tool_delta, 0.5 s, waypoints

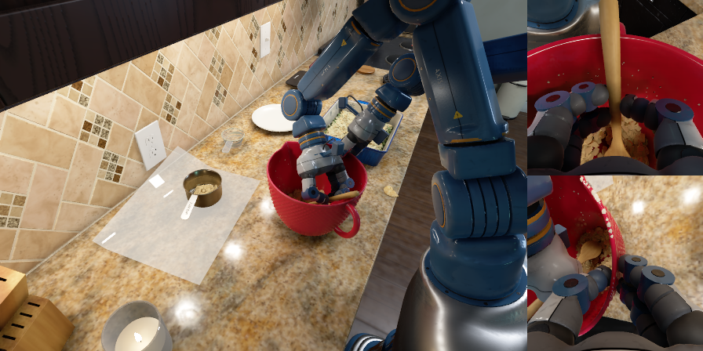R 195 433 582, -51 86 -7, 54 38 75, 1, tips 0 -13 116, 15 11 120, -15 11 120. L 148 464 460, 27 63 -73, -88 -15 -46, 9, tips 0 16 107, 15 -16 108, -15 -15 109. Camera 1491, 1 66 75, 100 -1 0

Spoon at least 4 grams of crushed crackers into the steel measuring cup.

R500500500500500500499t500506496i501497499m501497499 L500500500500500500491t500496498i500503498m500503498
